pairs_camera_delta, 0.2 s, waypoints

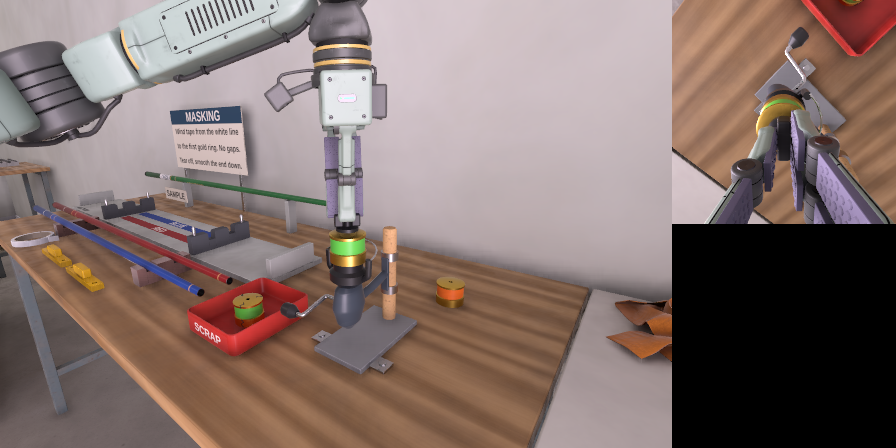R 12 -23 443, 3 96 28, -8 -28 96, 10. Camera 309, -3 -96 -28

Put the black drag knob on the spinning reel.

position x=+1 y=+0 z=+0 rotation rx=-0.1 ry=-3.7 rz=-1.6 grip=+28
